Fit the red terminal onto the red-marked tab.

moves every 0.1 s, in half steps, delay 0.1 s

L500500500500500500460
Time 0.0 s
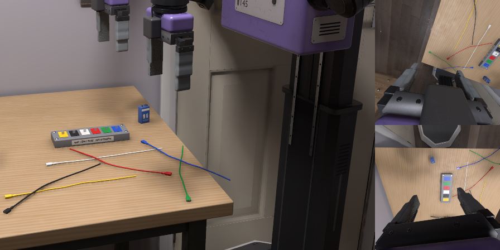C522 R458599615500600500551500414094e474510690 L494594530500600500449500586094e560498563

L500504503500502500460
L502514507501506499460
L503530514500514497470
L504550520500522494500
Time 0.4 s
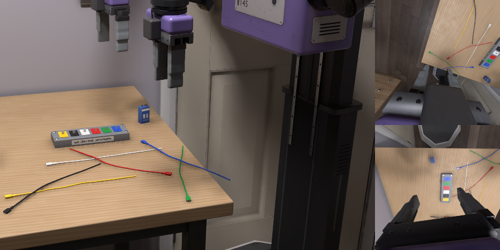C522 R458599615500600500551500414094e474510690 L494595531501600500451500587024e559499562

L504570528501532493500
L506588535503538491500
L507598539501544490500
L509604544501546490500
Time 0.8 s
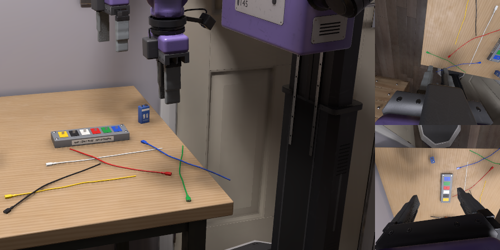C522 R458599615500600500551500414094e474510690 L495608536505600500470501595024e554503560

L509604544501546490500
L507604545501546490500
L507604545501546490500
L507604542501548490500
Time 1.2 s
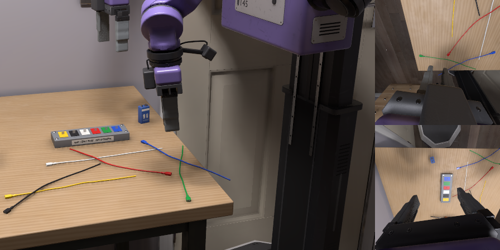C522 R458599615500600500551500414094e474510690 L496626543512599499496502600024e545510560

L507598539503544491500
L507590537501540493500
L505572530500532494500
L504552523501524496500
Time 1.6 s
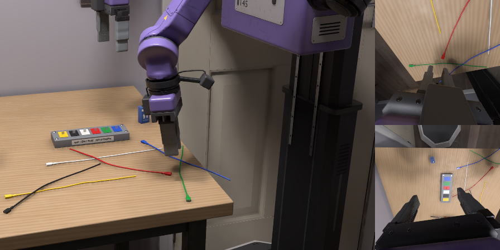C522 R458599615500600500551500414094e474510690 L497641549516599496519500598024e537519560

L502530513500514497500
L502514507
L500506503500502500500
hold
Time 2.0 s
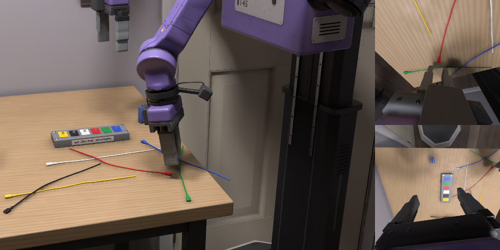C522 R458599615500600500551500414094e474510690 L497645551517598495525500597024e535522561

L500500500
hold
L500500500
L501510499
L501522499
L501534499
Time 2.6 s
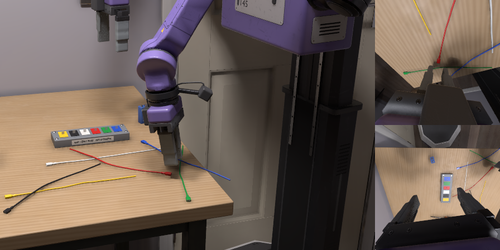C522 R458599615500600500551500414094e474510690 L497645551517598496525500597024e535523560

L500540500
L500534500
L501524501
hold
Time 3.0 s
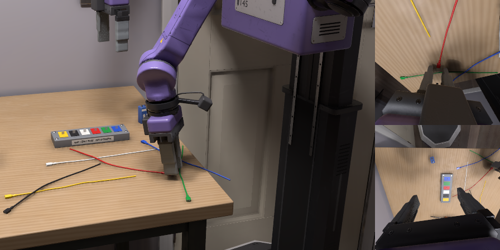C522 R458599615500600500551500414094e474510690 L497651551517598496525500597024e533527560

hold
hold
L500500500500500500476
hold
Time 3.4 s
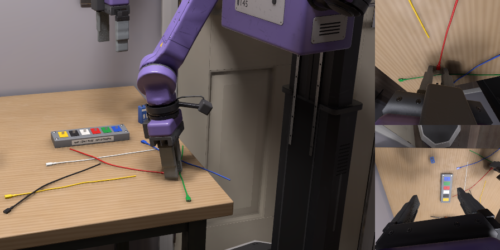C522 R458599615500600500551500414094e474510690 L497652551517598496525500597024e532527560

hold
hold
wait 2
R500500497501504499460 L500494500
R501498493503508497460 L500486500
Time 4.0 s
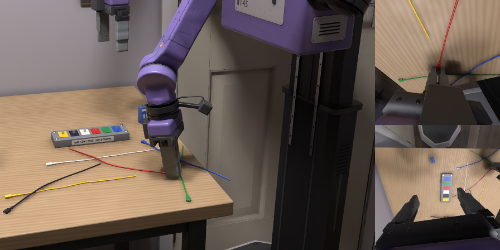C522 R458599615500600500551500414094e474510690 L497652551517598496525500597009e532527560

R502498486505518494460 L500466500502500504500
R505498480508526491481 L503446500503500511500
R505498474509534487500 L501422501505502518500
R507496469512540484500 L499406507508502524500
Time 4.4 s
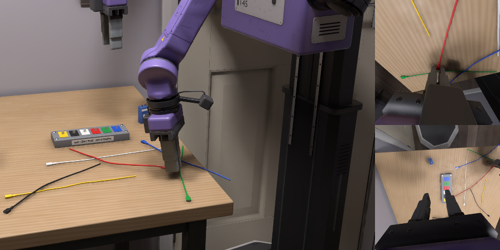C522 R459599613504600503542501409036e473511685 L497646551513599496525500597009e537520560

R507496466513544483500 L487400517510504531500
R507496463513546483500 L473402526513504536500
R506496464513546483500 L456410538513504539500
R504494463512546484500 L444418549516504542500
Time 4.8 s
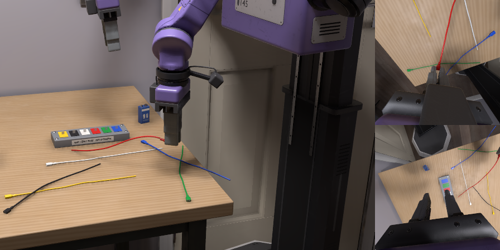C522 R460598607515599509518506402036e473515677 L495631553496600501527500596009e549508557

R504494463513546483500 L434422556514506543500
R506496462513544483500e504524452 L431424559516506545500
R506496462513544483500 L431424559514506546500
R506496462512544484500 L433426558514504546500
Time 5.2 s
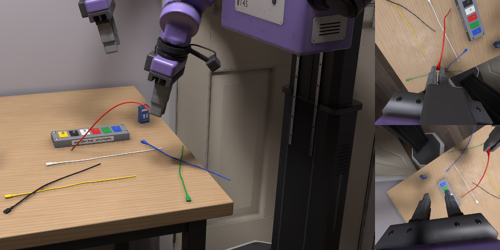C522 R461598601527596511494513401036e473519669 L484618562472596509530499595009e558503555

R506494462512546484500 L437432553513504542500
R506494462513546483500 L445438547513504536500
R506496462513546483500 L458454537510504528500
R506496462513546483500 L471466525506502520500
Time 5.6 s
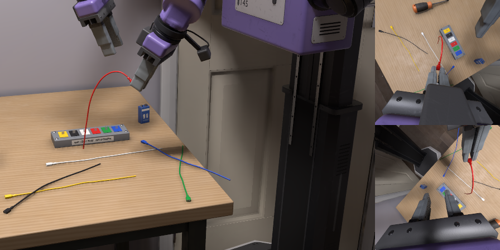C522 R462597595538592510470522407036e473524663 L474607571452586517532500595009e562502553

R506494459515546484500 L485482513503502511500
R506494459513546483500
R506494459513546483500
R506494459512546484500
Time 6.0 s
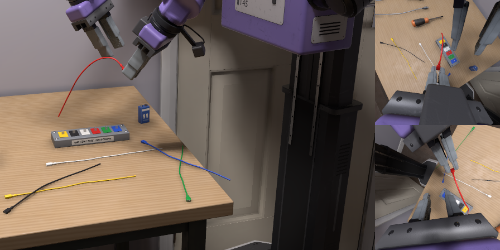C522 R462596588549587506450533420036e473531657 L472604573446582519533500594009e563502552

R506494459512544484500
R504494460513546483500
R504494457513546483500
R503494459513546483500
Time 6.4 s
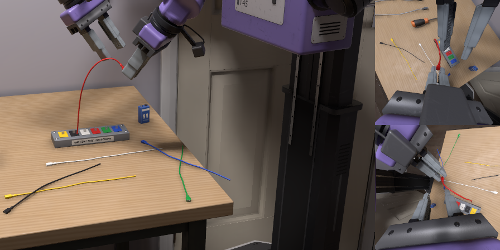C522 R463595581558582499436544438036e474537653 L472604573446582519533500594009e563502552

R504498460512542484500
R506502467511538485500
R509510478508532488500
R514518488507524493500
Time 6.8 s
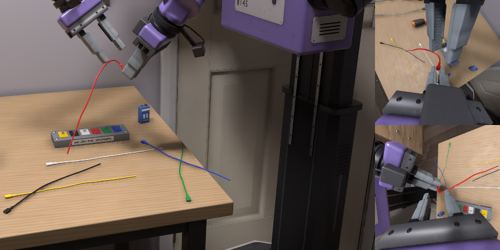C522 R464595575563577490428554458036e474541651 L472604573446582519533500594009e563502552

R516524501504514496500
R517526508
R515524511
R512518508e487502517
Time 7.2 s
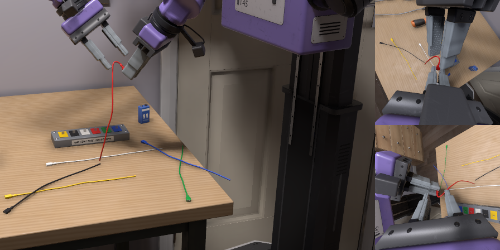C522 R467598575565575487426557465036e472540654 L472604573446582519533500594009e563503552

R506512505
R503506503
hold
hold
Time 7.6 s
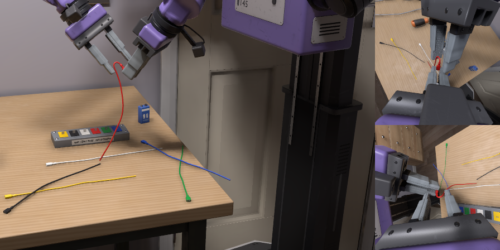C522 R467600576565575487426557465036e471540656 L472604573446582519533500594009e563503552

R501500499500500500464
hold
hold
R499500501
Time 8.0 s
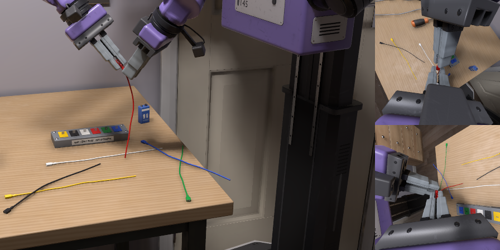C522 R468600576565575487426557465004e471541656 L472604573446582519533500594009e563503552

hold
hold
hold
hold
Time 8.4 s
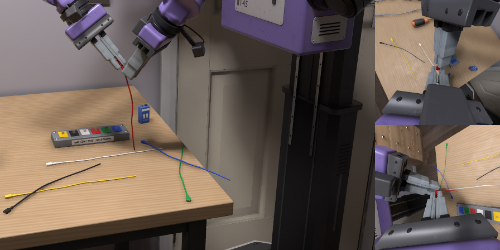C522 R468600576565575487426557465004e471540656 L472604573446582519533500594009e563503552

hold
hold
L500498500501500501521
hold
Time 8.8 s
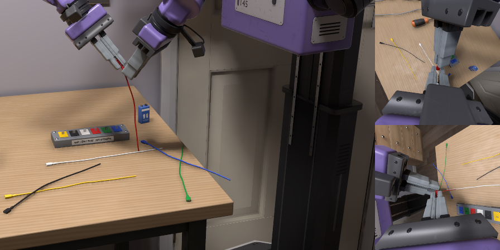C522 R467600576564575487426557465004e471540656 L472604573446582519533500594023e563503552

hold
hold
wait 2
R496498502 L506502500
R492498503500502500500 L510504498
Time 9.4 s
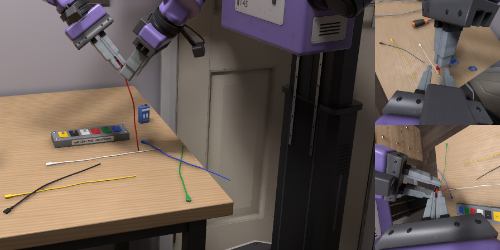C522 R467600576565575487426557465004e471540656 L472604573446582519533500594030e563503551

R486504509503506503500 L515514498
R481510515507512507500 L516528501
R475520521513518512500 L512552508
R474530525518524516500 L503572517
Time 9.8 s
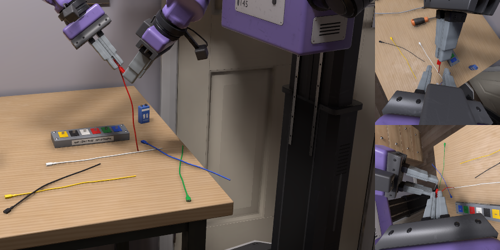C522 R465601577562577486423557469004e470539658 L474606573446582519533500594030e562504551

R474538528519530521500 L497584524
R477544531522534523500 L490584526
R479546532524536525500e491474530 L490568523
R479546532524536525500 L492548517
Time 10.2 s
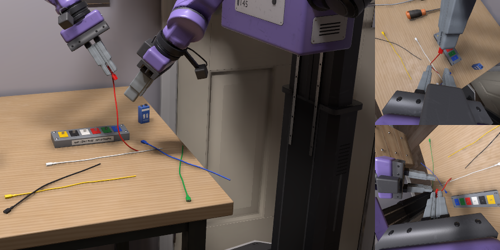C522 R461607582551585485414550489004e468534662 L473620576446582520533500594030e552509553

R479544532524536525500 L496526510
R479544532524534525500
R480544533525534523500 L500504500
R480544533525534523500
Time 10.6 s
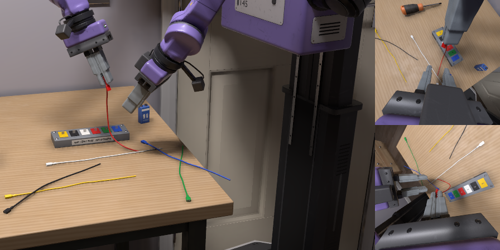C522 R458615587536593489408537513004e469531664 L472624578446582519533500594030e549511554

R480546533525536523500
R480544533524536525500
R480544533524536525500
R479544535524534525500
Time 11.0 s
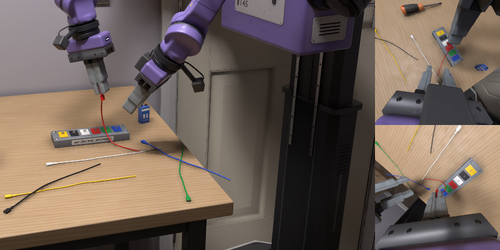C522 R454622593522597496409522536004e471528662 L472624578446582519533500594030e549511554

R481544532522532523500
R483546530519530521500e523498467
R487548523516524515500
R491550519512516511500
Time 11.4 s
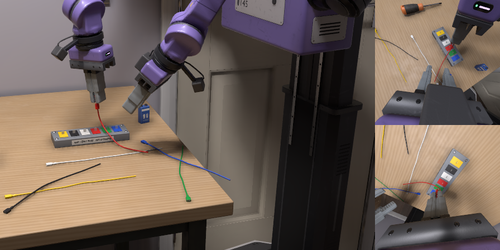C522 R451630598510599505416506553004e475528657 L472624578446582519533500594030e549511554

R495548509507510507500
R497544506
R499534501
R500524500
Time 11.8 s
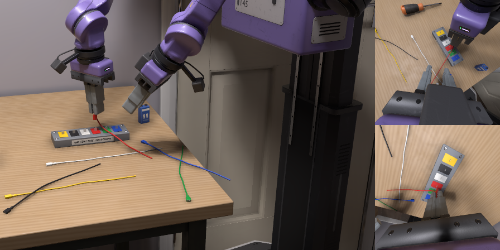C522 R450638599506599509419500558004e475532655 L472624578446582519533500594030e549511554

R500512500
hold
hold
hold
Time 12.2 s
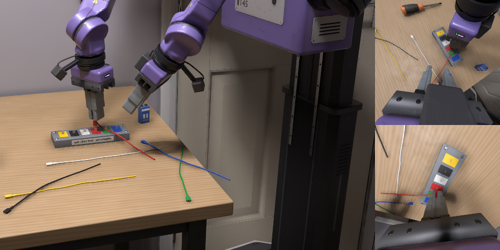C522 R450640599506599508419500559004e474533654 L472624578446582519533500594030e549511554

hold
R501502501
R504504501
R504504501501498501500
R504506501
R501506501
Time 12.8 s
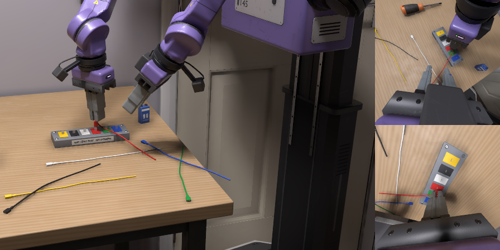C522 R451640600506599509419500558004e475533654 L472624578446582519533500594030e549511554

R500508500
R500508500
R500506500
R500508500
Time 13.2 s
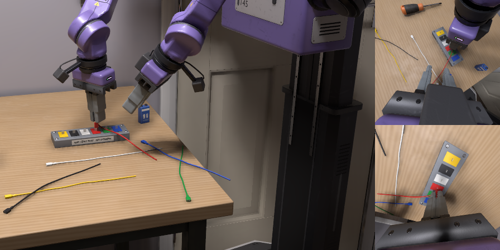C522 R451641600505599509418499558004e475533654 L472624578446582519533500594030e549511554

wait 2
R500504500
R500502500500500497500
R500498500
R499496499
R497496500
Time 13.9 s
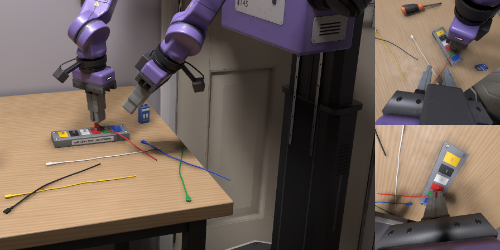C522 R451641600506599509418500558004e474534654 L472624578446582519533500594030e549511554

R497496500
R497500500
R499504499
R500506500
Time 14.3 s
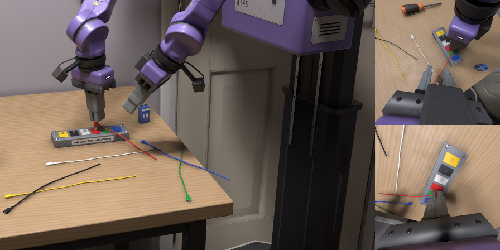C522 R450641599507599509418500558004e474534654 L472624578446582519533500594030e549511554

R500506500
R500506500
R500506500
R500506500 L500500500
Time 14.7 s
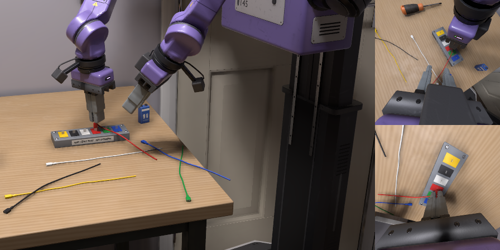C522 R450641599506599509419500558004e474534654 L472624578446582519533500594030e549511554

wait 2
R500514500
R500524500
R500532500
R500536500
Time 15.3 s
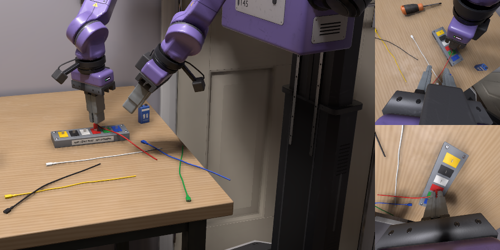C522 R450642599506599509419500558004e474535654 L473624578446582519533500594030e549511554

R500540500
R500540500
hold
R500534500
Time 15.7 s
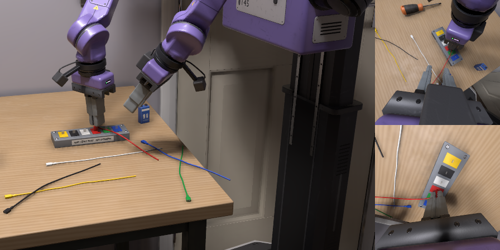C522 R450643599506599508419500558004e474536653 L473624578445582519533500594030e549511554

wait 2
R500528500
R500522500
R500514500
R501506501
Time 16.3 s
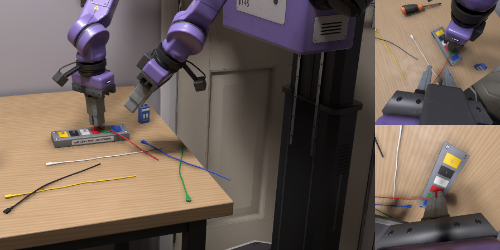C522 R450643599506599509419500558004e474536654 L473624578445582519533500594030e549511554

R500500500e506494497
R500496500
R500494500501500499500
hold
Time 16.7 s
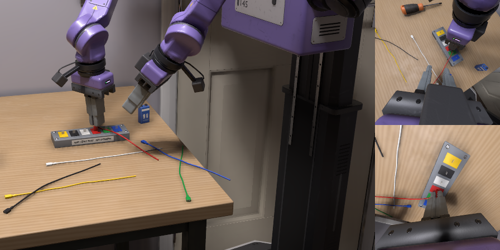C522 R450643599507599509418500558004e474535653 L472624578446582519533500594030e549511554

hold
hold
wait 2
R500494500500500500536
hold
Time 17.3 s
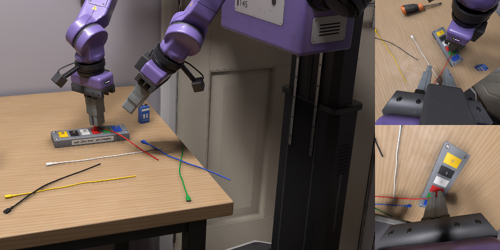C522 R450643599507599510419500558004e474535653 L472624578446582519533500594030e549511554

hold
hold
hold
hold
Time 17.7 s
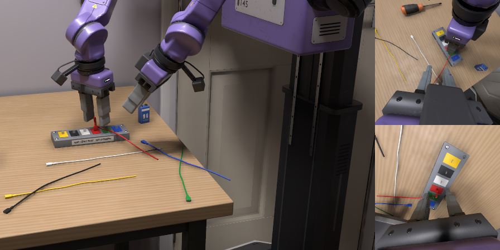C522 R450642599507599510419500558040e474535653 L472624578446582519533500594030e549511554

hold
hold
R498498496
R494492489
R485482478
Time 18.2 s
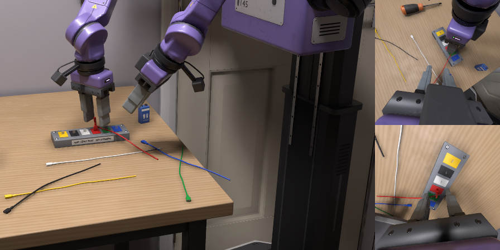C522 R450642599507599510419500558040e474535653 L472624578446582519533500594030e549511554

R478470468
R467452456
R460436446
R460428443
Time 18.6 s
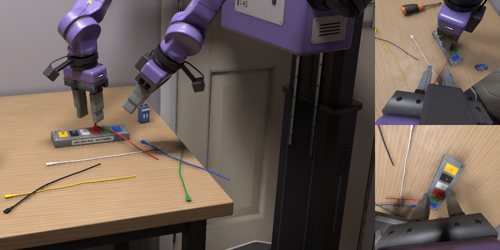C522 R445635593507599510419500558040e476538651 L472624578446582519533500594030e549511554

R464428448
R472440460
R479458472
R487476485
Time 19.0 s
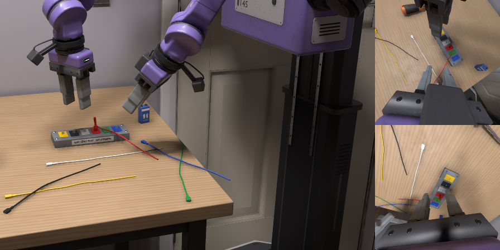C522 R440625585507599510419500558040e478542647 L472624578446582519533500594030e549511554

hold
hold
hold
hold
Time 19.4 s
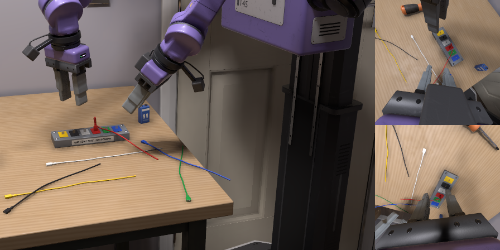C522 R439624584507599510418500558040e478543646 L472624578446582519533500594030e549511554

hold
hold
hold
hold
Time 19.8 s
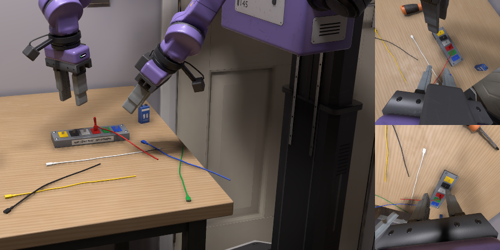C522 R439624584507599510418500558040e478543646 L472624578446582519533500594030e549511554

hold
hold
hold
hold
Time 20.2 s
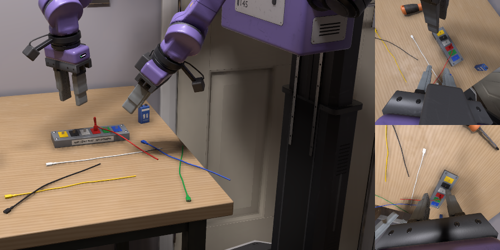C522 R439624584507599510418500558040e478542646 L472624578446582519533500594030e549511554

done
